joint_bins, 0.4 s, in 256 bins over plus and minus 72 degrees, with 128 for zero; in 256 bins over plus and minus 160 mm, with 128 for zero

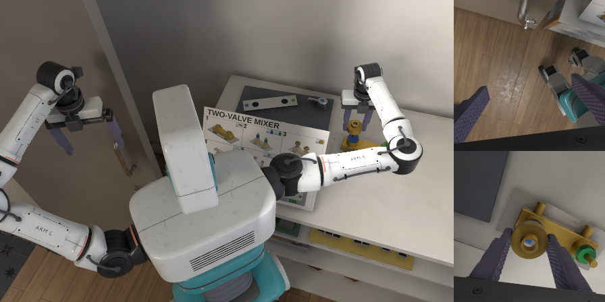R joints 87 111 -86 95 -88 91 -165, 242 -636 125, 0 1 -100, -51 -86 -1, 53. L joints 157 38 -113 97 -38 106 -144, 330 190 444, 0 0 -100, -34 -94 0, 128. Torso joints 397. Base. Camera -458 91 1337, 55 -19 -81, -43 -90 -8

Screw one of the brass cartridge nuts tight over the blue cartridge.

127 129 127 128 128 126 127 86 128 128 128 128 128 128 128 255 128 128 128 128
